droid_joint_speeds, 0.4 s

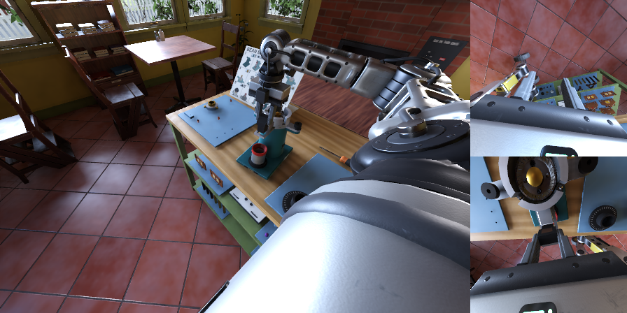R joints 47 79 -41 100 -96 97 -82, 391 -447 1012, 0 0 -100, -99 -16 0, 33. L joints 70 62 -69 124 -96 98 -60, 359 240 1003, 0 0 -100, 87 -50 -1, 52. Torso joints 469. Base. Head -42 47. Camera 99 -53 1342, 51 -46 -73, -67 -74 0

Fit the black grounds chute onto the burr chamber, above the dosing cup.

[-0.04, 0.00, -0.02, 0.00, -0.01, -0.05, 0.00, 0.79, 0.00, 0.00, 0.00, 0.00, 0.00, 0.00, 0.00, 0.53, 0.000, 0.000, 0.000, 0.000, 0.00, 0.00]
